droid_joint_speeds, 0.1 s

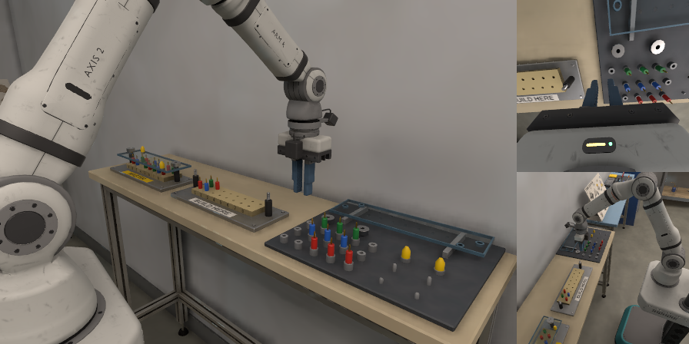R joints -4 28 103 0 49 -5, 586 35 100, 1 1 -100, 15 -99 0, 18. Torso joints 506. Base. Camera 48 -515 373, 58 76 -29, 80 -61 -1

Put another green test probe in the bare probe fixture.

[0.28, 0.12, -0.08, 0.00, -0.03, -0.27, 0.84, 0.000, 0.000, 0.000, 0.00]
